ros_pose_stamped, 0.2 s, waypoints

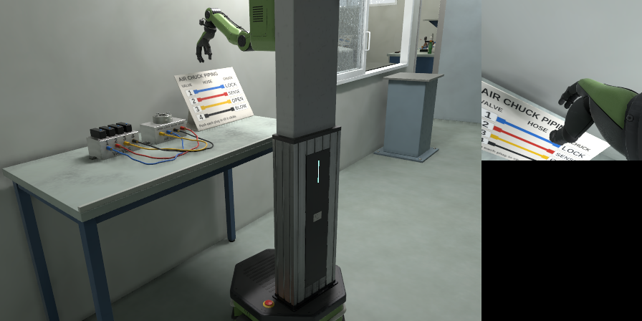R 694 -102 1190, -22 2 -97, 97 8 -22, 57, tips 15 11 124, 24 83 125, 6 83 125, -10 40 66. Base. Camera -1088 1082 1343, 75 -58 -32, -63 -78 -4
pose: {position: {x: 0.6938, y: -0.1018, z: 1.1896}, orientation: {x: -0.676, y: -0.728, z: 0.068, w: 0.090}}
gripper: {position: 0.0569}
thumb: {thumb_x: 0.0151, thumb_y: 0.0109, thumb_z: 0.1243}
index: {index_x: 0.0237, index_y: 0.0826, index_z: 0.1253}
middle: {middle_x: 0.0059, middle_y: 0.0830, middle_z: 0.1251}
ring: {ring_x: -0.0099, ring_y: 0.0403, ring_z: 0.0656}
base: {forward: 0.0000, left: 0.0000, turn_left: 0.000}

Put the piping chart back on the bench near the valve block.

pose: {position: {x: 0.7164, y: -0.0914, z: 1.1855}, orientation: {x: -0.644, y: -0.754, z: 0.095, w: 0.083}}
gripper: {position: 0.0571}
thumb: {thumb_x: 0.0153, thumb_y: 0.0106, thumb_z: 0.1243}
index: {index_x: 0.0237, index_y: 0.0827, index_z: 0.1253}
middle: {middle_x: 0.0059, middle_y: 0.0831, middle_z: 0.1251}
ring: {ring_x: -0.0099, ring_y: 0.0403, ring_z: 0.0657}
